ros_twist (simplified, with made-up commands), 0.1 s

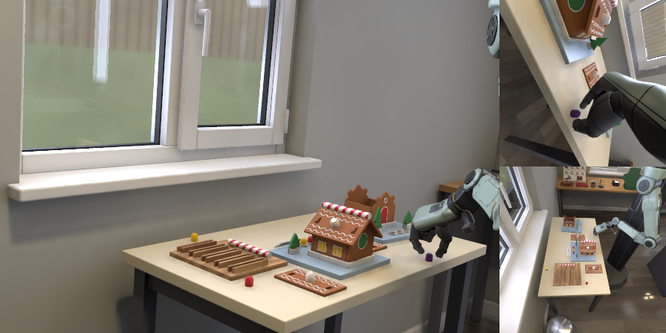R 156 -251 32, -19 -45 -87, 92 -39 0, 16, tips 19 32 149, 21 80 150, 8 53 90, -13 48 80. Base. Camera 524 1464 501, 8 -98 -17, -99 -9 8

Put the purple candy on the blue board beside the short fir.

twist: {linear: {x: 0.003, y: 0.003, z: -0.041}, angular: {x: 0.00, y: 0.00, z: 0.00}}
gripper: {position: 0.016}
thumb: {thumb_x: 0.000, thumb_y: 0.000, thumb_z: 0.000}
index: {index_x: 0.000, index_y: 0.000, index_z: 0.000}
middle: {middle_x: 0.000, middle_y: 0.000, middle_z: 0.000}
ring: {ring_x: 0.000, ring_y: 0.000, ring_z: 0.000}
cmd_vel: {linear: {x: 0.000, y: 0.000}, angular: {z: 0.00}}
